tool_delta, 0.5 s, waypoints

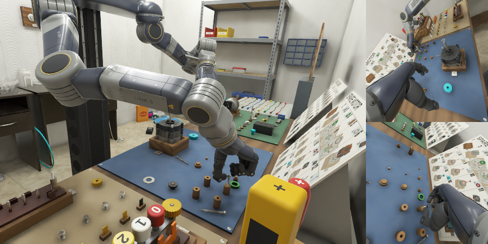R 132 289 444, 0 100 1, 85 0 53, 9, tips 17 30 106, 18 64 107, 6 44 74, -9 40 66, -21 39 59. L 84 179 802, 0 100 0, -4 0 100, 86, tips 15 4 124, 24 -97 125, 7 -97 125, -10 -40 66, -21 -39 59. Base. Camera 332, 2 32 95, 100 -6 0

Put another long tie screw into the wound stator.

R499499508500500500494t500505500i500496500m500500500r500500500l500500500 L500500500t500500500i500500500r500500500l500500500 B500500500
